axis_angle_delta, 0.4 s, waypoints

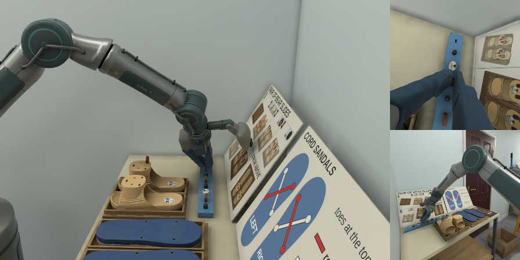R 716 -180 40, 43 29 -85, 73 -67 14, 6. Base. Camera 111 -1013 517, 52 78 -34, 83 -56 0

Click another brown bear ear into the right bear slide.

position: -2.3 0.4 8.2; rotation: -0.23 0.09 0.97 23.1
base: 0.0 0.0 0.0
